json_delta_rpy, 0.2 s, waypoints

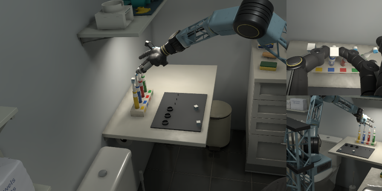R 949 170 1093, 77 26 -59, 34 -94 3, 15, tips 0 -20 175, 30 96 176, 0 18 178, -30 94 176. Base. Camera 35 1268 1800, 55 -65 -52, -81 -58 -12

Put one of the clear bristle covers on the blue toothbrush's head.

{"arm": {"position": {"x": 7.0, "y": 2.7, "z": -1.1}, "rotation": {"roll": 3.0, "pitch": -6.3, "yaw": -0.1}, "grip": 0.00, "thumb": {"thumb_x": 0.0, "thumb_y": 4.6, "thumb_z": -1.6}, "index": {"index_x": 0.0, "index_y": -0.2, "index_z": 0.1}, "middle": {"middle_x": 0.0, "middle_y": -7.9, "middle_z": -2.9}, "ring": {"ring_x": 0.0, "ring_y": 0.1, "ring_z": -0.1}}, "base": {"forward": -0.1, "left": 0.0, "turn_left": 0.0}}
